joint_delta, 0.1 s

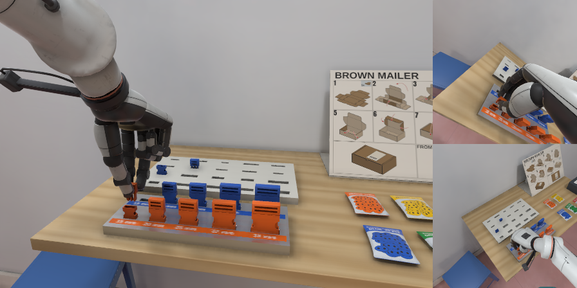R joints 23 -15 134 19 29 -44, 504 -123 84, 4 0 -100, 99 -11 4, 6, tips 21 52 177, 34 79 178, 9 78 178, -15 61 79, -31 60 72. Torso joints 345. Base. Camera 3 -318 318, 95 7 -30, 7 -100 -1

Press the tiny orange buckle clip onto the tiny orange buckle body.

R501494506501501497494t501513496i499494498m499494497r500501500l501500500
